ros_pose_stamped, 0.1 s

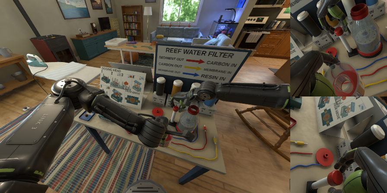R 495 -202 177, 1 -1 -100, 81 59 0, 40, tips 15 19 124, 23 74 125, 6 74 125, -10 40 66, -21 39 60. L 327 -101 179, -3 -16 -99, -97 24 -1, 84, tips 15 1 124, 24 -98 126, 5 -98 125, -10 -43 56, -22 -42 51. Base. Head 0 42. Camera 96 -13 628, 75 1 -66, 0 -100 -1
right_pose: {position: {x: 0.4948, y: -0.2023, z: 0.1767}, orientation: {x: 0.454, y: 0.891, z: -0.002, w: 0.005}}
right_gripper: {position: 0.0397}
right_thumb: {thumb_x: 0.0150, thumb_y: 0.0195, thumb_z: 0.1242}
right_index: {index_x: 0.0234, index_y: 0.0744, index_z: 0.1255}
right_middle: {middle_x: 0.0059, middle_y: 0.0740, middle_z: 0.1247}
right_ring: {ring_x: -0.0097, ring_y: 0.0399, ring_z: 0.0660}
right_little: {little_x: -0.0212, little_y: 0.0388, little_z: 0.0596}
left_pose: {position: {x: 0.3273, y: -0.1010, z: 0.1786}, orientation: {x: 0.613, y: -0.786, z: 0.055, w: 0.062}}
left_gripper: {position: 0.0842}
left_thumb: {thumb_x: 0.0153, thumb_y: 0.0012, thumb_z: 0.1243}
left_index: {index_x: 0.0240, index_y: -0.0982, index_z: 0.1259}
left_middle: {middle_x: 0.0054, middle_y: -0.0978, middle_z: 0.1253}
left_ring: {ring_x: -0.0099, ring_y: -0.0425, ring_z: 0.0560}
left_little: {little_x: -0.0218, little_y: -0.0421, little_z: 0.0508}
base: {forward: 0.0000, left: 0.0000, turn_left: 0.000}
head: {pan: -0.001, tilt: 0.732}

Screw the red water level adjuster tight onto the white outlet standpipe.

right_pose: {position: {x: 0.4957, y: -0.2034, z: 0.1766}, orientation: {x: 0.338, y: 0.941, z: -0.001, w: 0.005}}
right_thumb: {thumb_x: 0.0149, thumb_y: 0.0196, thumb_z: 0.1242}
right_index: {index_x: 0.0233, index_y: 0.0743, index_z: 0.1255}
right_ring: {ring_x: -0.0098, ring_y: 0.0399, ring_z: 0.0658}
right_little: {little_x: -0.0214, little_y: 0.0393, little_z: 0.0592}
left_pose: {position: {x: 0.3272, y: -0.1010, z: 0.1789}, orientation: {x: 0.613, y: -0.786, z: 0.055, w: 0.062}}
left_gripper: {position: 0.0690}
left_thumb: {thumb_x: 0.0153, thumb_y: -0.0138, thumb_z: 0.1253}
left_index: {index_x: 0.0235, index_y: -0.0900, index_z: 0.1274}
left_middle: {middle_x: 0.0064, middle_y: -0.0918, middle_z: 0.1253}
left_ring: {ring_x: -0.0104, ring_y: -0.0420, ring_z: 0.0565}
left_little: {little_x: -0.0213, little_y: -0.0417, little_z: 0.0510}
